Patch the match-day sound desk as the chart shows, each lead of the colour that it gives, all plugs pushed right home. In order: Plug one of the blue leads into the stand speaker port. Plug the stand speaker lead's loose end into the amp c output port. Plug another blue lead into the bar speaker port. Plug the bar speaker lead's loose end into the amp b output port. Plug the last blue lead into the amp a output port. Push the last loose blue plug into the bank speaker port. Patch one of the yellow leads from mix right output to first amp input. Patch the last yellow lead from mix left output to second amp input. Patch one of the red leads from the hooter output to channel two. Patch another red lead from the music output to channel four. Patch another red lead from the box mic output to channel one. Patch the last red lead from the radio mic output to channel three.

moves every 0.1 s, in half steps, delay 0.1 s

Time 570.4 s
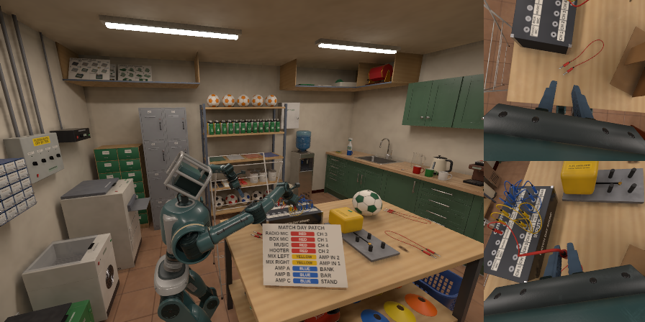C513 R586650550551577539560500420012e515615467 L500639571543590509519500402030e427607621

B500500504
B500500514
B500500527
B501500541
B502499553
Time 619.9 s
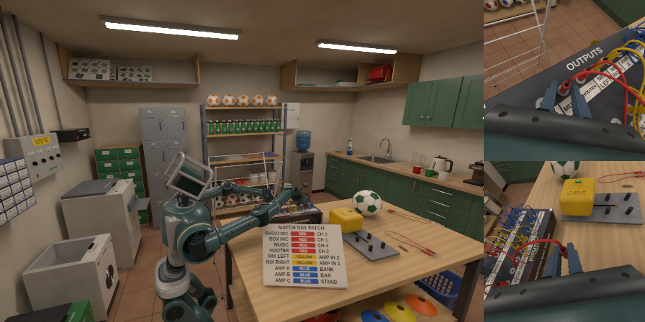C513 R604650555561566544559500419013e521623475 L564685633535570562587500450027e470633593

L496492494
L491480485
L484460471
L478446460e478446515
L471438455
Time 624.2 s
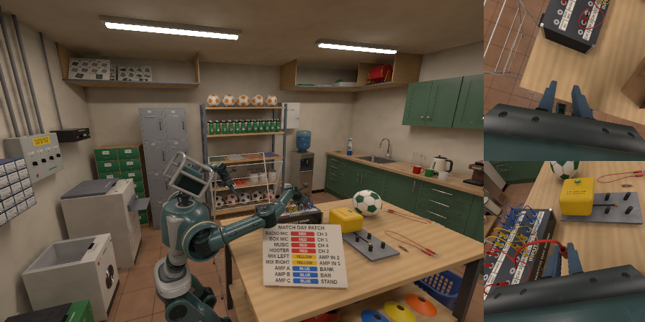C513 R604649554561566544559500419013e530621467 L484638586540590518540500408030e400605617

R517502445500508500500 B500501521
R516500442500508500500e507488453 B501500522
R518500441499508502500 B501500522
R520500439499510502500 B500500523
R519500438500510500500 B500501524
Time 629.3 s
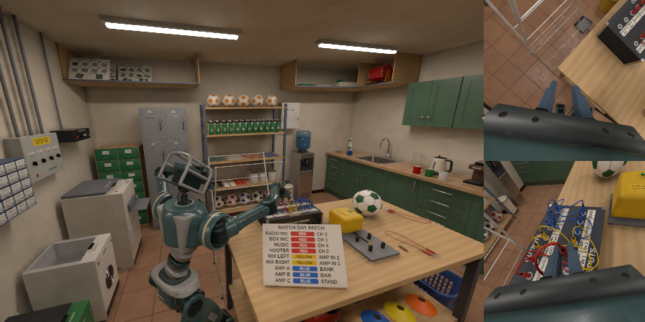C513 R586664610558564551566500425013e535627509 L443638605530590532572500431030e354605603

R490544503
R497532500
R502516499
hold
hold
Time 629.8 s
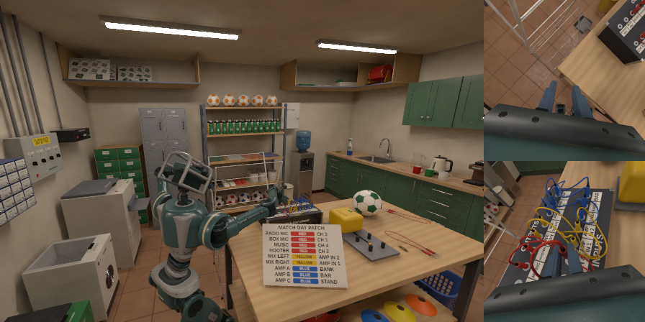C513 R584672610556566550567500425013e535630510 L443638605530590532572500431030e354605603

hold
Re497486502
R498500501e492472506
R498498501e491470507
Re489470509
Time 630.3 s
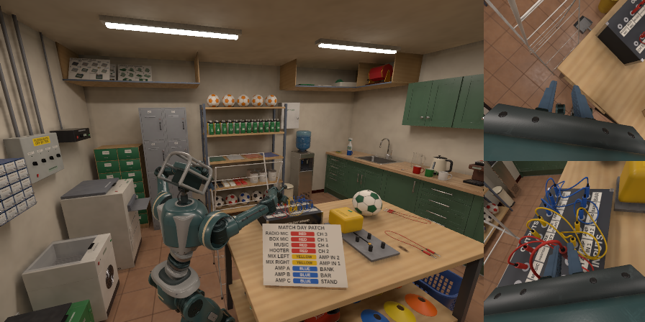C513 R584672611556566550566500425013e534626511 L443638605530590532572500431030e354605603

Re487470510
Re485468509
Re484472512
Re484476512
Re481476512
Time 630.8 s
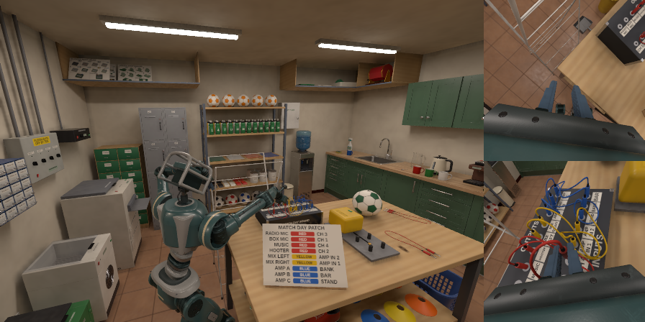C513 R584672611556566550567500425013e530618513 L443638605530590532572500431030e354605603

hold
hold
hold
R500512500
R498522501499500498500
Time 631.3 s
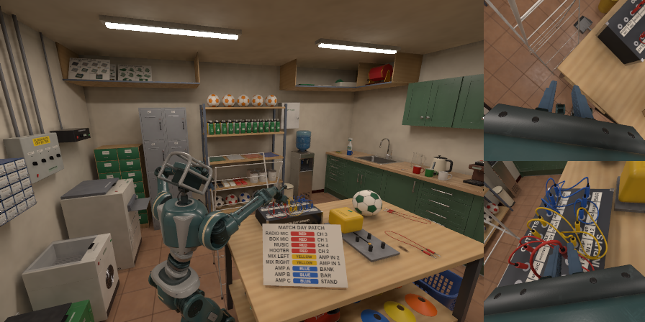C513 R584673610556566550567500425013e529617514 L443638605530590532572500431030e354605602

R498526501e503514500
R497526500500500497500e506514501
R500522500e506516501
R500516500e507516499
R502514499e506512498
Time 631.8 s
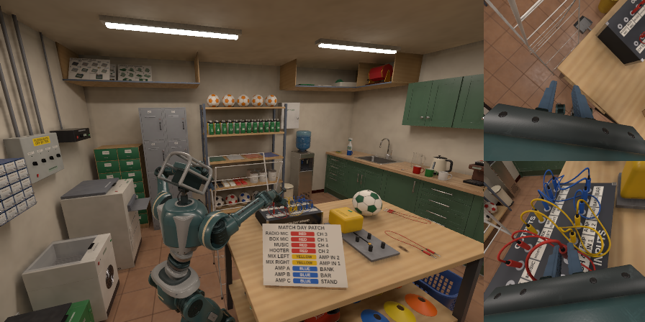C513 R584679611557565550567499425013e530621515 L443638605530590532572500431030e354605602

R500512500e504512499
R500510500e503510500
Re502504499
hold
hold
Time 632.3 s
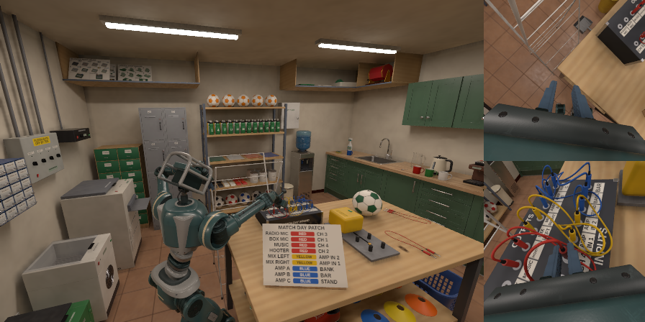C513 R584681611557565550567499426013e530623514 L443638605530590532572500431030e354605602

hold
R500506500
R500514500
R502520499e507520499
R503526500e507526499
R504530502e504526502
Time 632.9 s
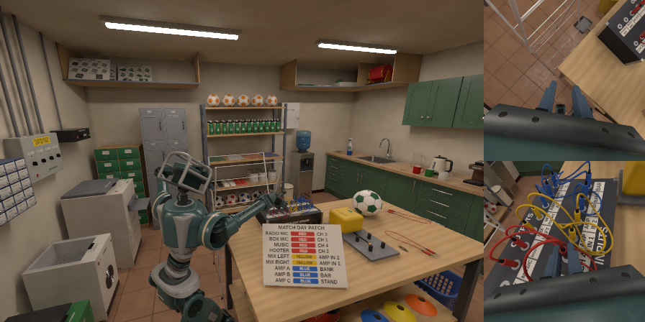C513 R584684611557565550567499425013e531625514 L443638605530590532572500431030e354605602

R507526502e502524503
R507532502e502524506
R507538502e502526506
R507538502e502528503
R507538502e502530503
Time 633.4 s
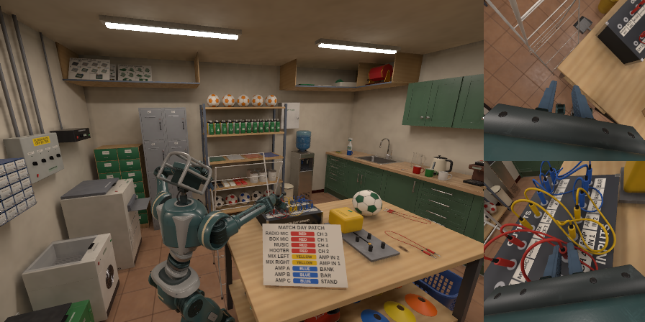C513 R584686611558564551567499425013e532629514 L442638605531590532572500431030e354605603

R507536502497502502500
hold
R507536502497500502500
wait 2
R507534502495500504500
R507534502494500505500
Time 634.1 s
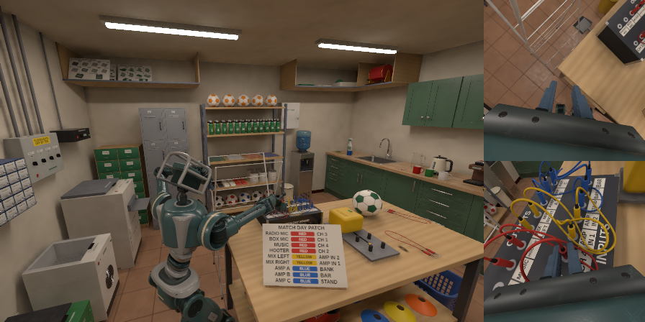C513 R584686611558564550566499425013e532630514 L442638605531590532572500431030e354605603

hold
hold
R506534501498500501500
R506534501500500500500
R506536501500500500500e506526501
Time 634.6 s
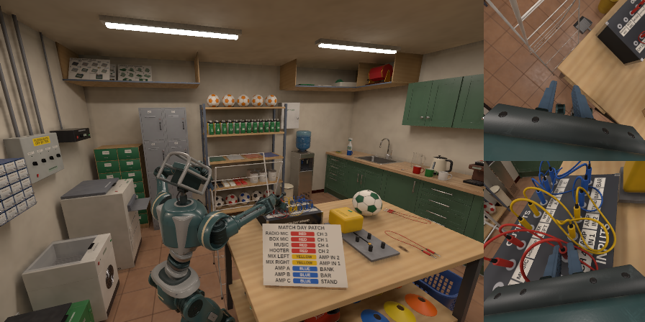C513 R584686611559563551566499425013e532630514 L442638605531590532572500431030e354605603

R506536501500500500500e506528498
hold
hold
hold
R504526499497500502500
R503518500495500504500
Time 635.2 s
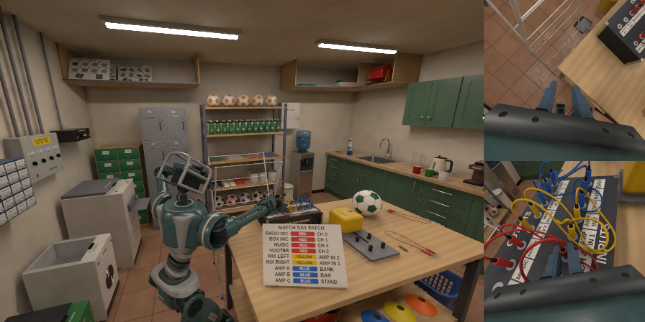C513 R584686611559562551566499425013e533631513 L442638605531590532572500431030e354605603

R502512499
R500506497495500504500
R500504497
hold
hold
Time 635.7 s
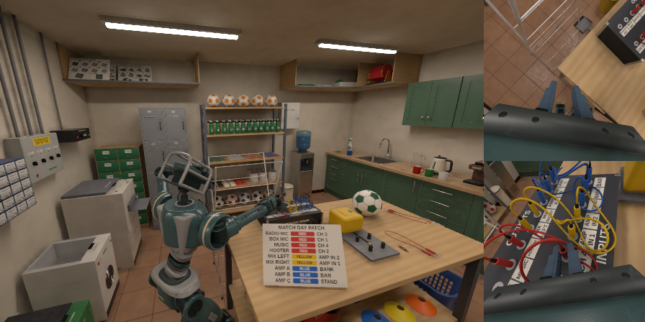C513 R584686611558564550566498425013e533631513 L443638605530590532572500431030e354605602

R499498496
R499492496
R498486497
R496482495
R496482495
hold
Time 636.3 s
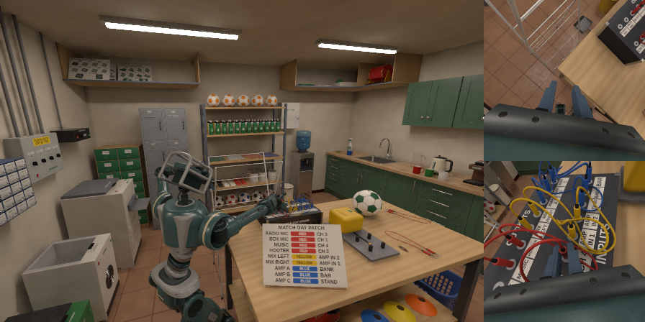C513 R584686611558565550566498425013e533630512 L443639606530590532572500431030e354605602

hold
hold
R499492496
R500498497500500500510
R500500497500500500508
hold
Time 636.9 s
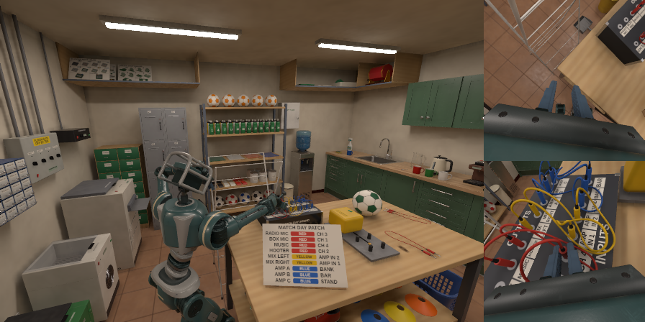C513 R584685611558565550566499425018e534630512 L443638605530590532572500431030e354605602

hold
R497500500498500501500
R491500495493500508500
R484498489487500515500
R482498486484500518500
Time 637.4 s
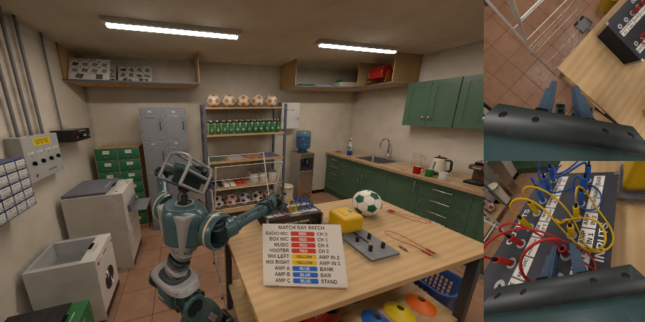C513 R583685609555569547566499425021e533630512 L443638605530590532572500431030e354605602

R481504485484500518500
R489514489
R498520497496500505500
R505518504498500501500
R509510508
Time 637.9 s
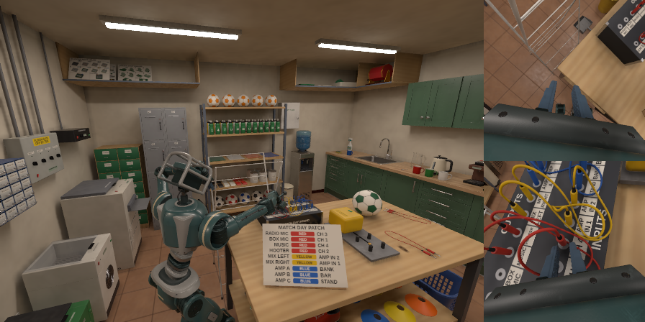C513 R580688607547579540566499425021e532631514 L443638605530590532572500431030e354605602

R514506512
R515502513
R518502516
R517500515
R513494510
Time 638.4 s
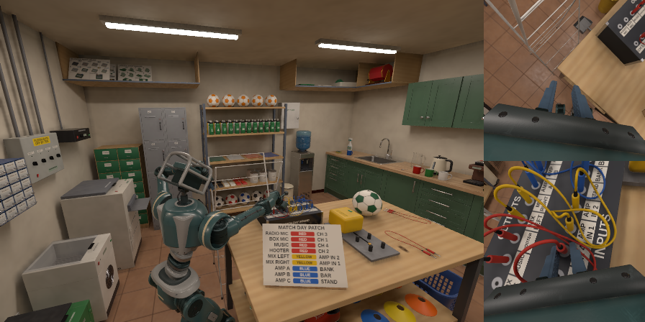C513 R583689610547579540566498425021e528636520 L443638605530590532572500431030e354605602

R509490508
R502482503
R500480500
R495490496
R491504492
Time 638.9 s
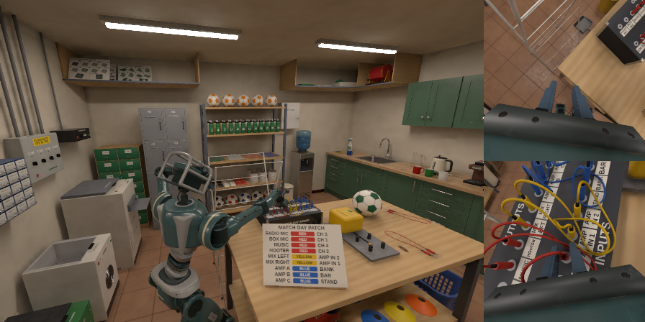C513 R585685611547578540566498425021e527635521 L443638605530590532572500431030e354605602

R495504494
hold
hold
hold
hold
R499502498500500500479
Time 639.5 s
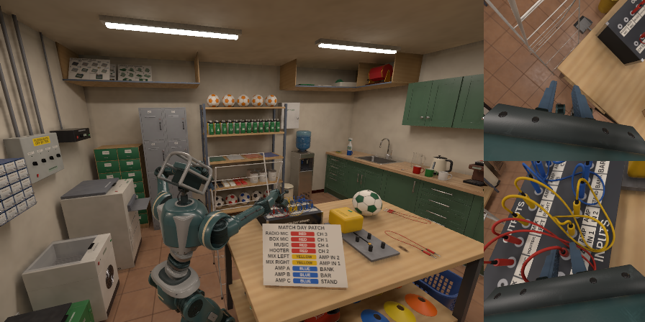C513 R584686610548578540566498425021e528634519 L443638605530590532572500431030e354605602

hold
hold
hold
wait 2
R503504500
R504508502
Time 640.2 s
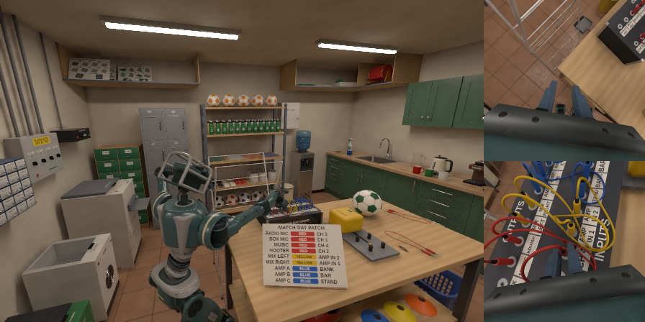C513 R583686610547578540566498425013e528634519 L443638605530590532572500431030e354605602

R505514504
R507520502
R508526504
R508528504
R508530504
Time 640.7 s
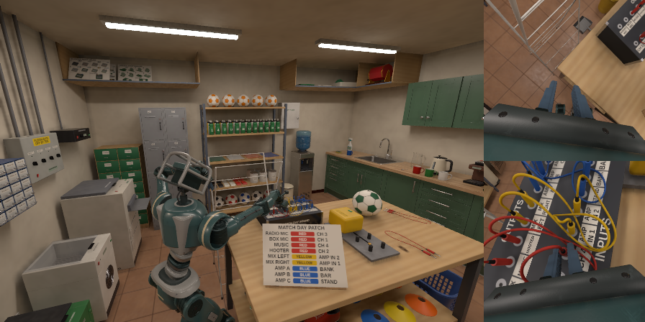C513 R583687611547578540566498425013e527636520 L442638605531590532572500431030e354605602

R508532504
hold
hold
hold
R504516502
R502506499500500500514
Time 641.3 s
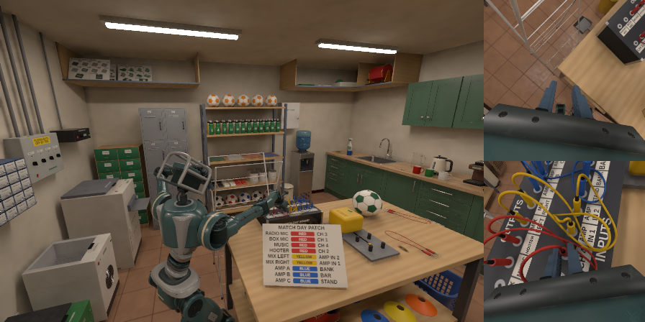C513 R584688611548578540566498425013e528635520 L442638605530590532572500431030e354605603

R502502499
hold
hold
R497498500
R495492496
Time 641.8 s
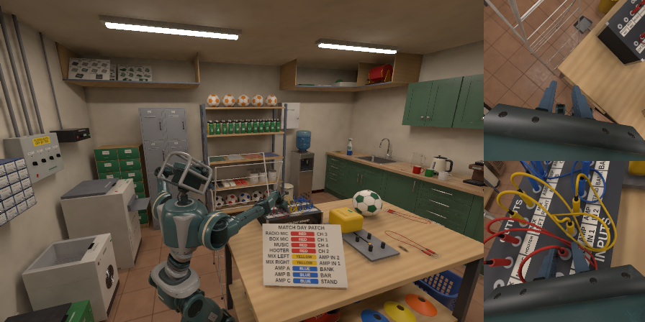C513 R584688610548578541566498425027e529635519 L443638605530590532572500431030e354605602

R488480491
R475462481
R467448470498500501500
R462440464
R458438462498498501503
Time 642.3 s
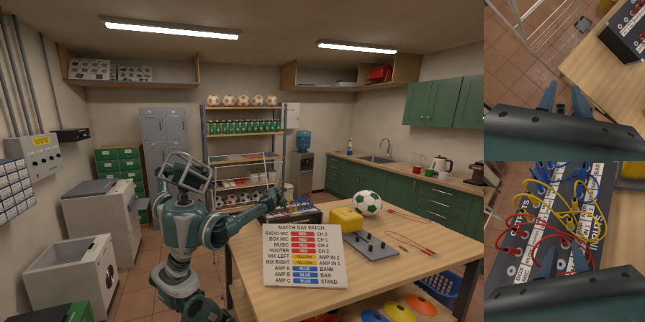C513 R577677604548578541566498425027e535623509 L443638605530590532572500431030e354605602

R454436457495494504500
R451434450494492505500
R445430442495492506500e509446437
R440430435493490508500
R437436432492490506500
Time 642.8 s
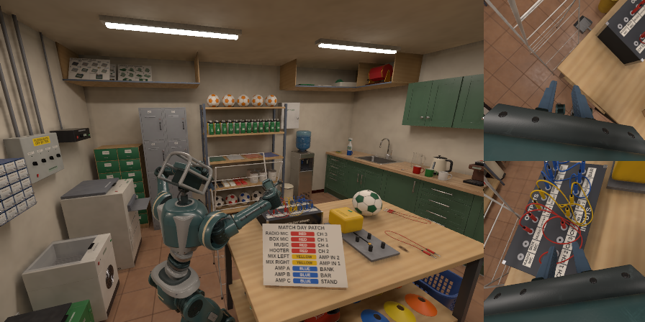C513 R563658590542581540571498430030e538609492 L443638605530590532572500431030e354605602

R437448432492490506500
R432460426492490506500
R426468421492490506500
R426472421493490508500e501482436
R429476421493490508500e498486438
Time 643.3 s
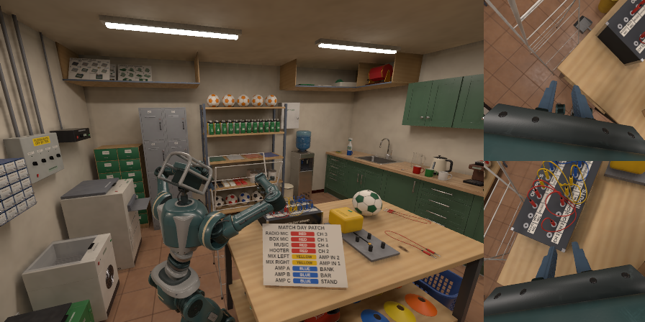C513 R544646569534586539578498437030e539603474 L443638605530590532572500431030e354605603

R430478423492490506500e499492443
R429478426493490508500e497496447
R428476424493490508500e495496448
R432476426492490506500e493498452
R450482445494492505500
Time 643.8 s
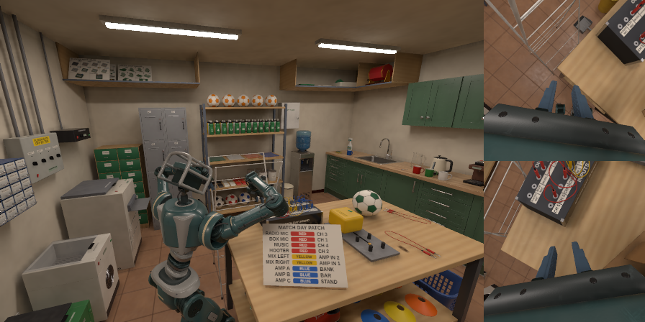C513 R525640549526589537583499444030e538602458 L443638605530590532572500431030e354605603

R469490466
R486496485
R496498495498498501500
hold
hold
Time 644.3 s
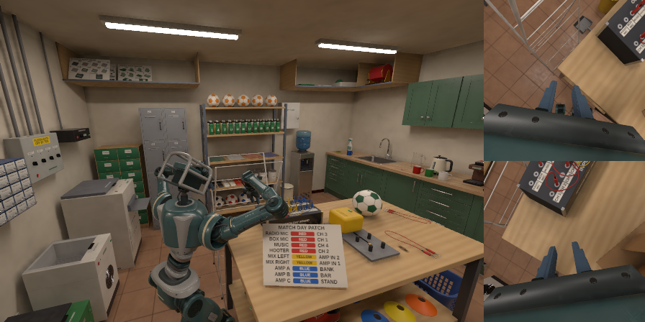C513 R521638544524590536584500446030e538602456 L443638605530590532572500431030e354605602

hold
B499498496
B497495488
B495491478
B493487470
B492483462
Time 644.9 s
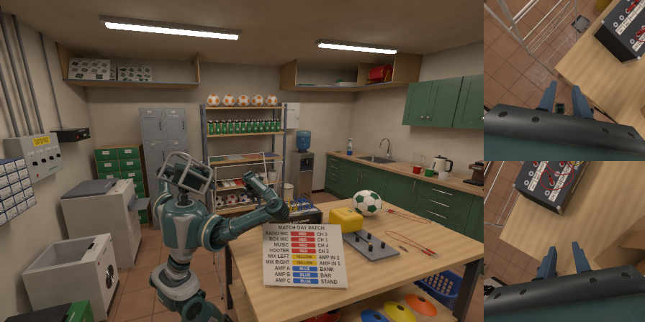C513 R524638536525590535582499442030e537602445 L449639601532590530569500428030e362605602

B490480454
B488477447
B486474441
B485472436
R500500500 B483471431
